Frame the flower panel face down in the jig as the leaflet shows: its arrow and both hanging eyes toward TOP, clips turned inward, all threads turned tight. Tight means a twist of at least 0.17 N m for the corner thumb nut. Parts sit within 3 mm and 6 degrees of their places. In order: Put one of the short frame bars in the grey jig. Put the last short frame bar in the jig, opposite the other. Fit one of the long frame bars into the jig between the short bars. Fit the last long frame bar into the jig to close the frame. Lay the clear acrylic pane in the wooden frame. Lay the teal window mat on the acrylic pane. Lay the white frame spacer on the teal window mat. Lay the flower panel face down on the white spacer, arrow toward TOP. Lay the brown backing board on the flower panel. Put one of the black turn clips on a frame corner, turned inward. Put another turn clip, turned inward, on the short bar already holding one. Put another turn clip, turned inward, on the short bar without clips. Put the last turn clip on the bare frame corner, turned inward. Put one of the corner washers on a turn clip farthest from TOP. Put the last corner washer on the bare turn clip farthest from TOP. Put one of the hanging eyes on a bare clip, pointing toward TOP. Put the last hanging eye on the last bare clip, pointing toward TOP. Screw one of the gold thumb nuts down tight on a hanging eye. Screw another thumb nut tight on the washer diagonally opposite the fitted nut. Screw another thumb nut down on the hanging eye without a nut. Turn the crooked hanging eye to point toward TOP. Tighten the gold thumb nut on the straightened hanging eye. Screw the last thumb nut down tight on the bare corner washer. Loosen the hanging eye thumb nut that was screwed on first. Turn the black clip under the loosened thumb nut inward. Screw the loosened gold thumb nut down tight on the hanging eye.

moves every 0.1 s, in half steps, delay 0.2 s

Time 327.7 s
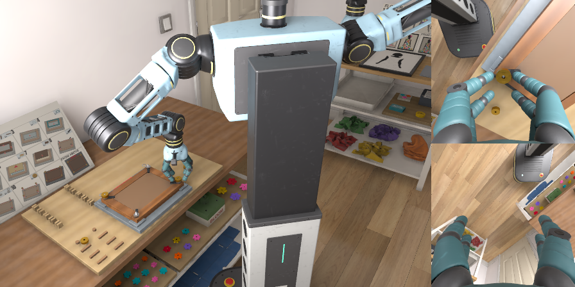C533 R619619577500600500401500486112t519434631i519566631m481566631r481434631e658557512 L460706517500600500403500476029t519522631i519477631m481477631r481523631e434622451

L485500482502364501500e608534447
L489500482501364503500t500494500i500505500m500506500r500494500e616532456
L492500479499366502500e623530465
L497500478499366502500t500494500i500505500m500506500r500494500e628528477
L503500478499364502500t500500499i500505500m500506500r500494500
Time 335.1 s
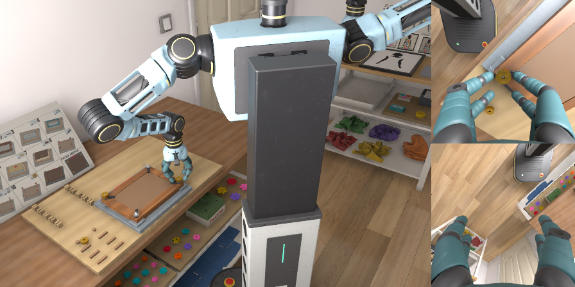C533 R619619578500600500401500486112t519434631i519566631m481566631r481434631e658557512 L460706517501600500404501473030t519523631i519477631m481477631r481523631e424616460

L485500480499358502500e600538426
L490500478499358502500t500498500i500502500r500499500
L495500477499356502500t500495500i500506500m500504500r500496500
L501500477499356502500t500495500
L506500477501356503500t500495500i500506500m500504500r500496500
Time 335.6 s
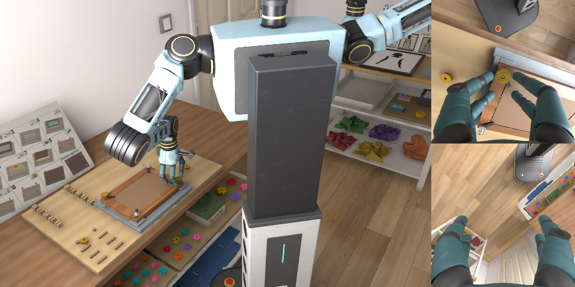C533 R619619577500600500401500486112t519434631i519566631m481566631r481434631e658557512 L457706513501600500479500402028t519522631i519477631m481478631r481522631e443624444

L509500478501358503500t500494499i500500499m500504500r500496500
L515500482499358502500t500499499m500504500r500496500
L519500487500358500500i500500499m500504500r500496500
L521500492500356500500i500501500m500504500r500496500
L522500497499356502500m500504500r500496500e634512534
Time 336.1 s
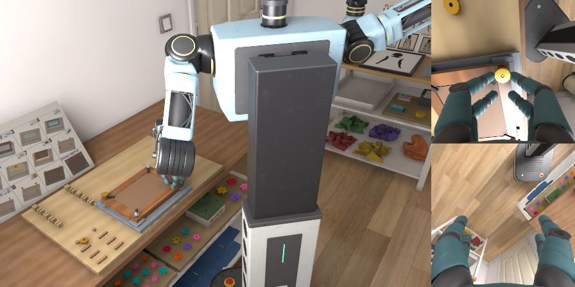C533 R619619577500600500401500486112t519434631i519566631m481566631r481434631e658557512 L458706508500600500577499437022t519518631i519479631m481484631r481516631e473630437

L519500500499388502500t500501500i500499500m500504500r500496500e586504526
L511500504499434502500m500504500r500496500e538502513
Lm500504500r500496500
Lm500504500r500496500
Lm500504500r500496500
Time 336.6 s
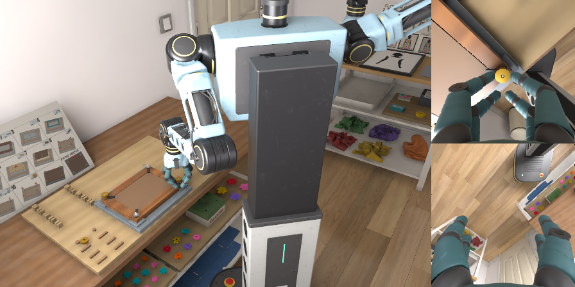C533 R619619577500600500401500486112t519434631i519566631m481566631r481434631e658557512 L463706508500600500599500515024t519519631i519479631m481489631r481511631e496632442

Lm500504500r500496500
L496500501500512500500t500499500i500502500m500501500r500499500
L489500501500554500500t500492498i500512496m500510495r500489495
L481500500500600500500t500486495i500522492m500519489r500480489
L475500504500632500500t500483493i500526488m500523485r500476485
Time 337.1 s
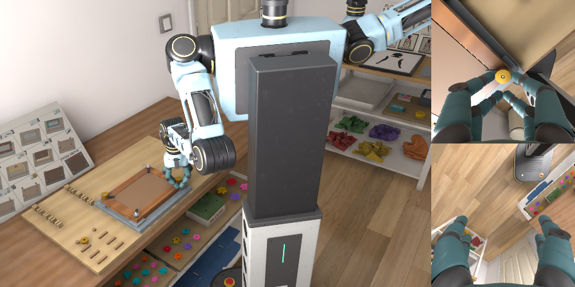C533 R619619577500600500401500486112t519434631i519566631m481566631r481434631e658557512 L462706508500600500599500512023t519519631i519480631m481493631r481507631e496633442

L476500509501642498500i500524489m500522486r500478486
L479500512501644498500i500524489m500523487r500477486
L484500518501646498500
L487500521501646498500
L491500522501646498500
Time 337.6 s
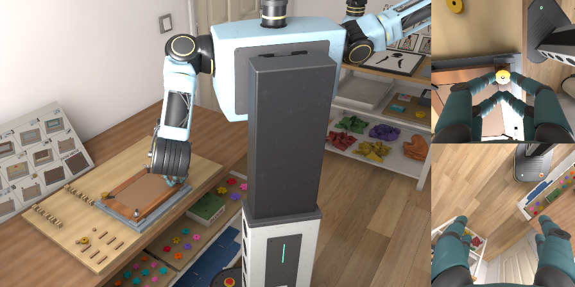C533 R619619577500600500401500486112t519434631i519566631m481566631r481434631e658558512 L458706510499600500556500417017t519516630i519483630m481495630r481505630e464629437

L497500522501644498500
L503500524500644500500
L508500521500644500500
L513500519498644499500
L516500516498644499500
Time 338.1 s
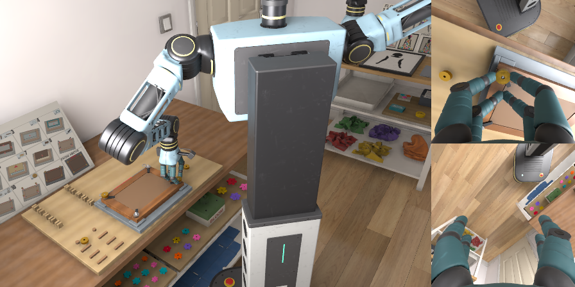C533 R619619577500600500401500486112t519434631i519566631m481566631r481434631e658557512 L457706515499600500461500408017t519516630i519483630m481495630r481505630e441622445

L519500513499644497500
L523500508501644498500
L523498501501644498500
L524498497500644500500e473484550
L522500490500644500500e481488538
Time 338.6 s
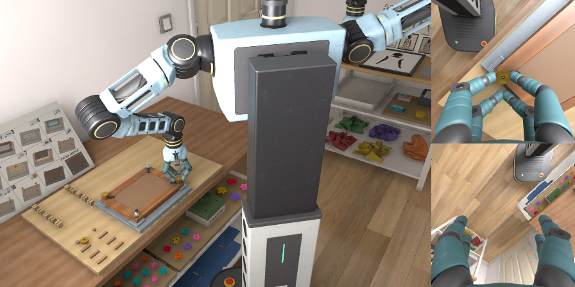C533 R619619577500600500401500486112t519434631i519566631m481566631r481434631e658557512 L461706518500600500400500503017t519516630i519483630m481495630r481505630e420613466

L521500488500644500500e485490531
L516500482498644499500e484486528
L513500479498644499500e486484523
L510500476498644499500
L504500476501644498500
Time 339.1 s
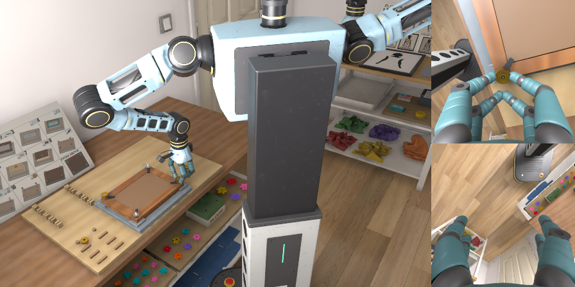C533 R619619577500600500401500486112t519434631i519566631m481566631r481434631e658557512 L465707515499600500447500585017t519516630i519483630m481495630r481505630e417611472

L498500474501644498500
L494500475500644500500
L490500478500634500500
L492500485500590500500
L496500492500544500500
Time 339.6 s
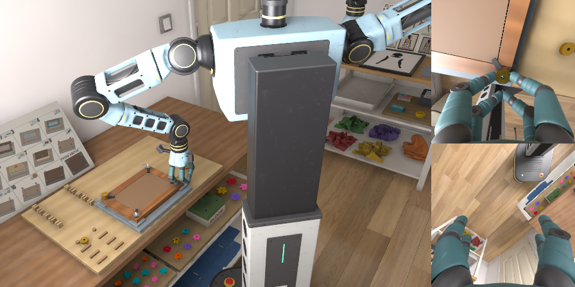C533 R619619578500600500401500486112t519434631i519566631m481566631r481434631e658557512 L465707510500600500560500580017t519516630i519483630m481495630r481505630e414606477

hold
L501500498500502500500
hold
Lt499489496i501517493m500516491r500484491
L500500500500496500500t500497499i500505498m500505498r500495498
L502500501500484500500t500501500i500499500m500499500r500501500
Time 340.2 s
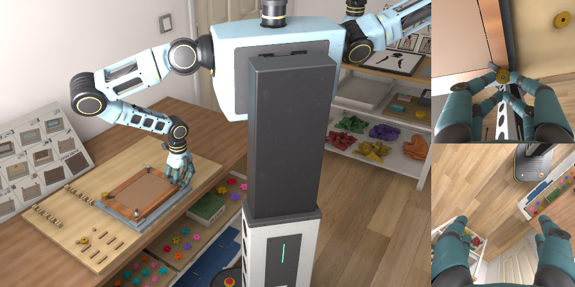C533 R619619578500600500401500486112t519434631i519566631m481566631r481434631e658557512 L465707509500600500574500567017t519516630i519483630m481495630r481505630e413605478

L504500506500448500500t500503500i500497500m500497500r500503500
L507500511500412500500t500505500i500495500m500494500r500506500
L508500515500384500500t500508500i500493500m500486500r500514500
L507498517500372500500m500486500r500514500e510522482
L502498520500368500500t500500501i500499500e511520480
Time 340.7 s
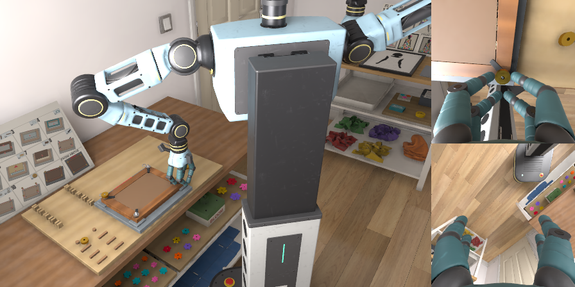C533 R619619577500600500401500486112t519434631i519566631m481566631r481434631e658557512 L466707511500600500547500588027t519521630i519478631m481490631r481510631e414606477

L498498518500366500500i500502500m500495500r500505500e511518478
L492500518500366500500
L488500517502366501500
L487500515500366500500
L484500511500366500500e513512473
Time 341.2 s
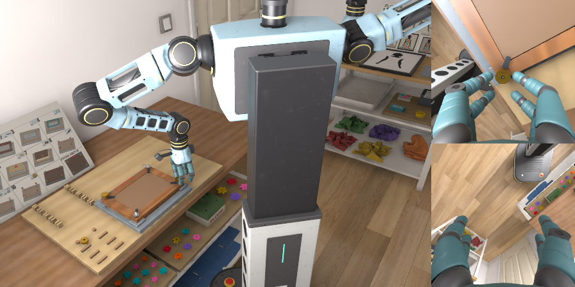C533 R619619577500600500401500486112t519434631i519566631m481566631r481434631e658557512 L465706515500600500451500587030t519523631i519476631m481478631r481522631e416610473

L482500509500366500500e516512465
L480498504500366500500t499495500i500504501m500504501r500496501e520512460
L479498499499368502500e524514453
L478500495499368502500t500495500i500504500m500505500r500495500e533520444
L480500489499368502500t500499500i500505500m500506500r500494500e543522434
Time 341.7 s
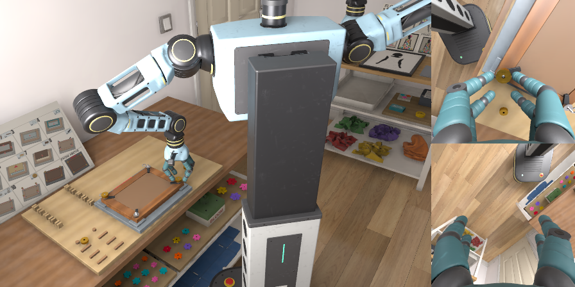C533 R619619578500600500401500486112t519434631i519566631m481566631r481434631e658557512 L462706518501600500400501503026t519520631i519478631m481479631r481521631e419613467

L482500485502366501500i500506500m500506500r500494500e556526426
L485498482501366503500m500505500r500495500e570530422
L487500481499366502500i500500499m500506500r500494500e585536423
L492500479499366502500m500506500r500494500
L494500479499376502500i500500499m500506500r500494500
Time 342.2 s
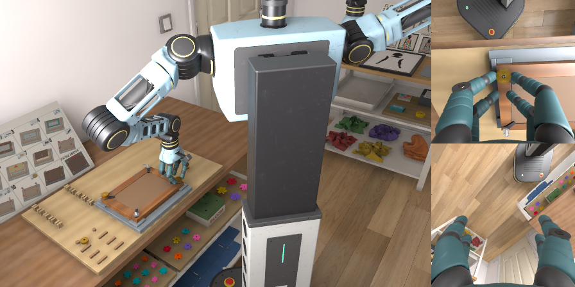C533 R619619577500600500401500486112t519434631i519566631m481566631r481434631e658558512 L458706515500600500444500417021t518519632i519482632m481487631r481513631e429617453

L497500484500416500500m500506500r500494500
Lt500495498i500507498m500506497r500494497
Lt500488496i500517494m500515492r500485492
L500500500t500482493i500527488m500523485r500476485
Lt500481492i500528486m500525484r500475484
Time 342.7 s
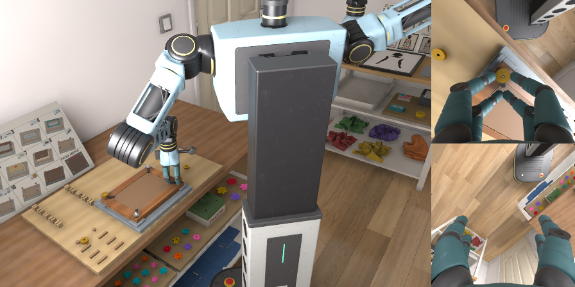C533 R619619577500600500401500486112t519434631i519566631m481566631r481434631e658557512 L457706512501600500508500400019t518517631i519482631m481494631r481506631e446623442

Li500528486m500525484r500475484
hold
hold
L503500499
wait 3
L501498503500516500500
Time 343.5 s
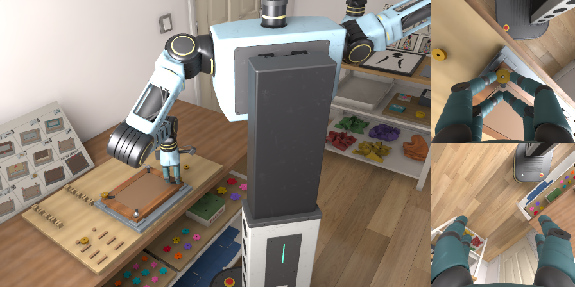C533 R619619577500600500401500486112t519434631i519566631m481566631r481434631e658557512 L457706512500600500508500400017t518516630i519483631m481495630r481505630e446623442

L502498507500542500500
L501498511500566500500
L503500511500578500500
L504500512500580500500
L507498511500580500500
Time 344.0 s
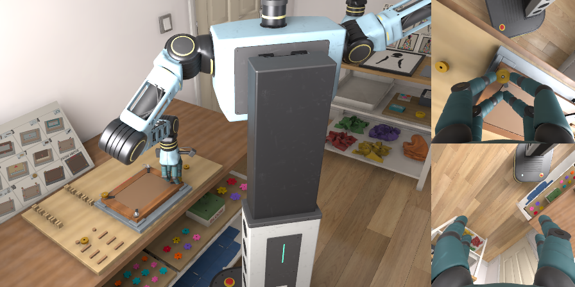C533 R619619577500600500401500486112t519434631i519566631m481566631r481434631e658557512 L457706513500600500482500402017t518516630i519483631m481495630r481505630e441622444

L507498511500580500500
L508498509500580500500
L510500508501580498500
L511500506501580498500
L511498504500580500500
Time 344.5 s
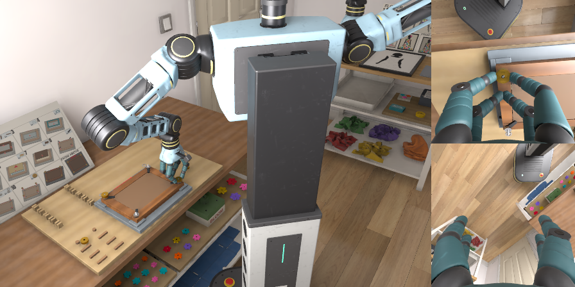C533 R619619577500600500401500486112t519434631i519566631m481566631r481434631e658557512 L458706516499600500429500430017t518516630i519483631m481495630r481505630e429617454

L511498504500580500500
L512498502500580500500
L513500500498580499500
L513500498498580499500
L513498498500580500500
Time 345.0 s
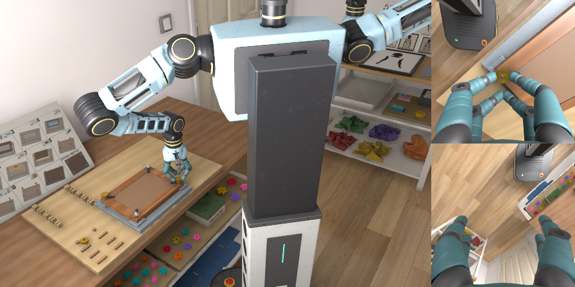C533 R619619578500600500401500486112t519434631i519566631m481566631r481434631e658557512 L461706517500600500401500484017t518516630i519483631m481495630r481505630e421613464

L512498496501580498500
L513498494501578498500
L511498493500574500500
L509498492500570500500
L509498492500564500500
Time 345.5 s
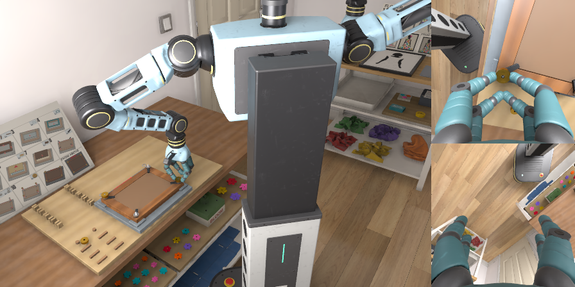C533 R619619578500600500401500486112t519434631i519566631m481566631r481434631e658557512 L463706517500600500409500543017t518516630i519483631m481495630r481505630e418611470

L507500492500562500500
L507500492500560500500
L505498491500562500500
L505498491500562500500
L504498489500562500500
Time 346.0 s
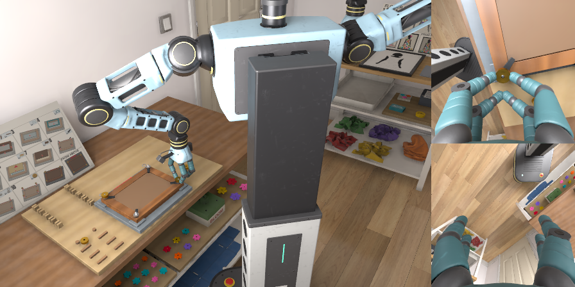C533 R619619577500600500401500486112t519434631i519566631m481566631r481434631e658557512 L465706516500600500440500580017t519516630i519483631m481495630r481505630e416610473

L503500491500560500500
L502500488500560500500
L501498490500560500500
L499498489500562500500
L499498489500552500500
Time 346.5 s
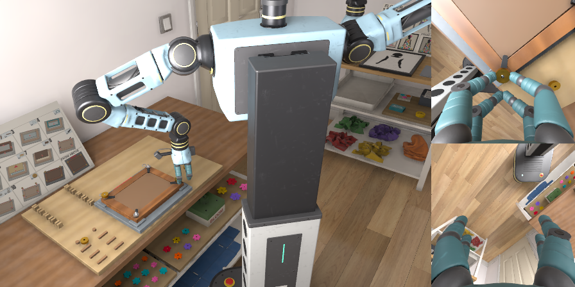C533 R619619577500600500401500486112t519434631i519566631m481566631r481434631e658557512 L466706514500600500482500598017t519516630i519483631m481495630r481505630e415609475

L498500493500540500500
L500500500500496500500
hold
hold
hold
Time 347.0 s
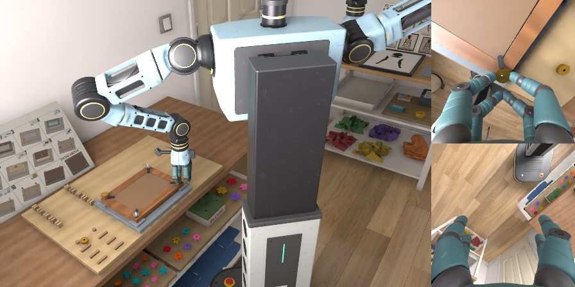C533 R619619577500600500401500486112t519434631i519566631m481566631r481434631e658557512 L466706512500600500506500600017t519516630i519483631m481495630r481505630e415608476

hold
Li500529485
hold
L499500497500508500500
L500500494500526500500
L498500493500538500500
L500498494500530500500
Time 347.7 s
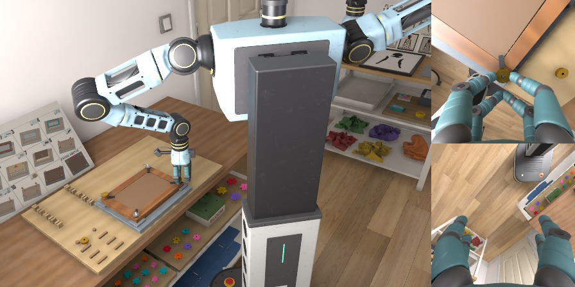C533 R619619577500600500401500486112t519434631i519566631m481566631r481434631e658557512 L466706513500600500504500600017t519516630i519483631m481495630r481505630e415608476

L499498496500516500500
hold
hold
hold
hold
hold
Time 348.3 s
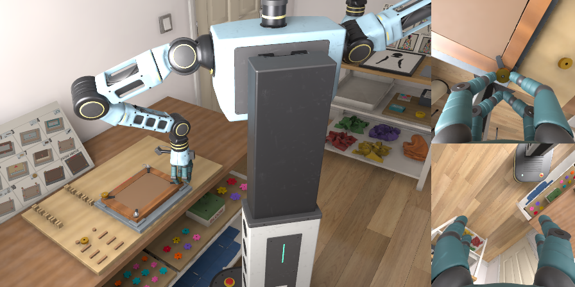C533 R619619578500600500401500486112t519434631i519566631m481566631r481434631e658557512 L466706512500600500520500598017t519516630i519483631m481495630r481505630e414607477

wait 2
L499500497500508500500
L497500495500522500500
L498498493502536501500
L497498491502544501500
L497500491500542500500
L498500493500528500500
Li501529485
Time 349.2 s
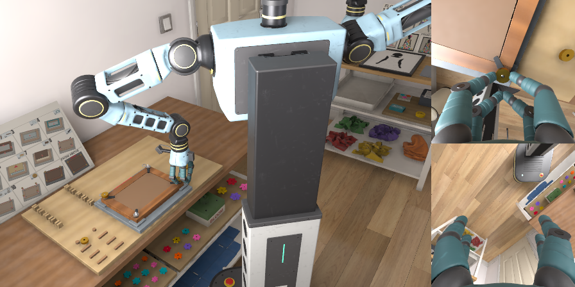C533 R619619577500600500401500486112t519434631i519566631m481566631r481434631e658557512 L466706511500600500536500593017t519516630i519483631m481495630r481505630e414606477

L499498497i501529485
Li501529485
Li502529485
Lt499488496i501520492m500517491r500483491
Lt500497499i500505498m500504498r500496498
Lt500501500i500498500m500498500r500502500
Lt500503500i500496500m500497500r500504500
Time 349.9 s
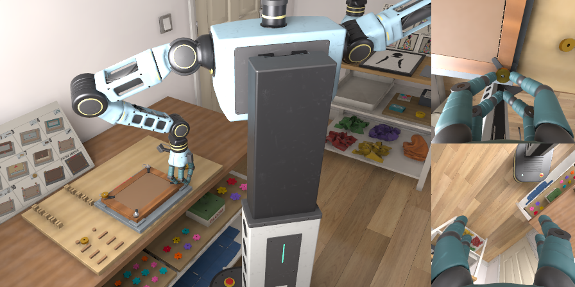C533 R619619578500600500401500486112t519434631i519566631m481566631r481434631e658557512 L466706510500600500547500589018t519517631i519483631m481495630r481505630e414606478

Lt500506500i500494500m500491500r500509500
L501500498t499509500i500492500m500486501r500514501
Lt499505500i500496500m500487501r500513501
Lt499499500i500501500m500491500r500509500
Lt500497500i500502500
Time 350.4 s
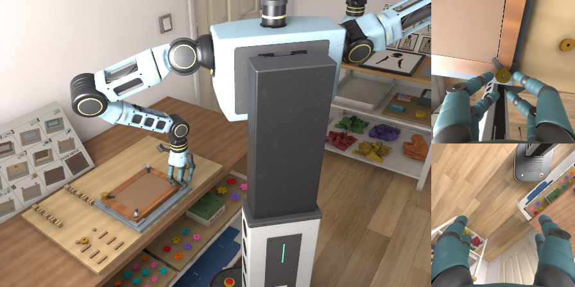C533 R619619578500600500401500486112t519434631i519566631m481566631r481434631e658557512 L466706510500600500547500588034t519525631i519475631m481484631r481516631e414605478

Li500502500
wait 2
L501496498500488500500t500501500i500499500m500498500r500502500
L501492498500472500500
L501486498500444500500
L498482499500418500500
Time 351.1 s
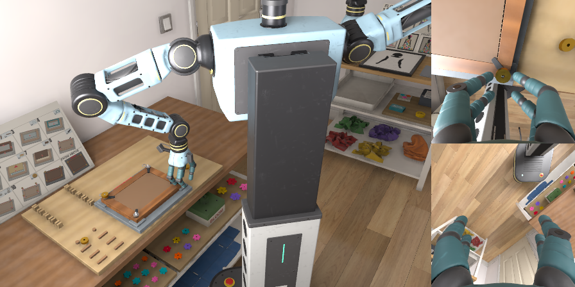C533 R619619578500600500401500486112t519434631i519566631m481566631r481434631e658557512 L466706510500600500546500589030t519523631i519477631m481477631r481523631e414606478

L498476499500396500500
L500474500500382500500
L501476504500376500500
L500480513500374500500
L497488520500374500500
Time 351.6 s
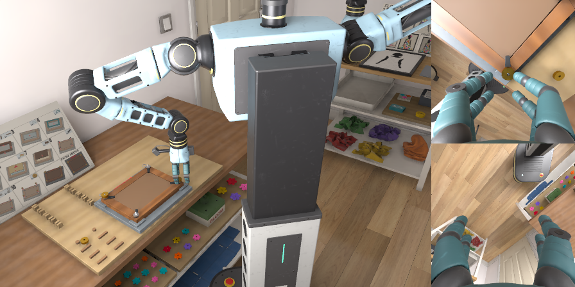C533 R619619578500600500401500486112t519434631i519566631m481566631r481434631e658557512 L466701511500600500477500597032t519524631i519476631m481476631r481525631e412602478

L497494527500372500500
L497498533500372500500e509526484
L497498535500372500500e513532481
L497500535500374500500
L499500535502374501500
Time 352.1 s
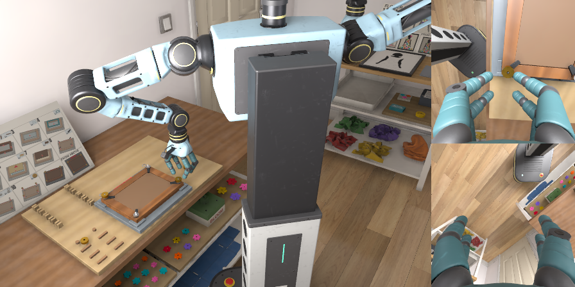C533 R619619578500600500401500486112t519434631i519566631m481566631r481434631e658557512 L465699516500600500407500536032t519524631i519476631m481476631r481525631e414605476

L498500537502374501500
L498500537502372501500
L497500535502372501500
L497500535500372500500e543562466
L497500535500374500500e553568467
